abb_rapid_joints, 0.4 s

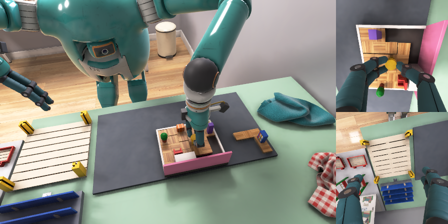R joints 131 60 -78 93 111 -98 -26, 510 -117 223, 0 0 -100, 0 100 0, 126, tips 0 -75 146, 12 74 147, -12 74 147. L joints 129 80 -111 93 -71 74 38, 541 333 65, -3 1 -100, 100 9 -3, 16, tips 0 17 144, 12 -17 146, -12 -16 146. Torso joints 381. Base. Camera 867 251 542, -68 1 -74, 7 100 -4
T_ROB_R: MoveAbsJ [131.4,59.7,-77.6,93.0,111.0,-98.2,-25.9], vmax, fine, tool0;
T_ROB_R: g_MoveTo 126.1;
T_ROB_R: Set_thumb [0.0,-74.9,145.6];
T_ROB_R: Set_index [11.5,73.6,146.7];
T_ROB_R: Set_middle [-11.5,73.6,146.7];
T_ROB_L: MoveAbsJ [129.1,79.5,-111.0,92.8,-70.9,73.6,38.5], vmax, fine, tool0;
T_ROB_L: g_MoveTo 16.4;
T_ROB_L: Set_thumb [0.0,16.9,144.3];
T_ROB_L: Set_index [11.5,-17.1,146.0];
T_ROB_L: Set_middle [-11.5,-16.0,145.7];
Set_torso [380.5];
Set_base [0.0,0.0,0.0];

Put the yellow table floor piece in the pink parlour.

T_ROB_L: MoveAbsJ [128.7,79.6,-111.0,93.3,-71.2,73.0,38.9], vmax, fine, tool0;
T_ROB_L: g_MoveTo 16.2;
T_ROB_L: Set_thumb [0.0,18.1,144.3];
T_ROB_L: Set_index [11.5,-18.0,146.0];
T_ROB_L: Set_middle [-11.5,-16.9,145.7];
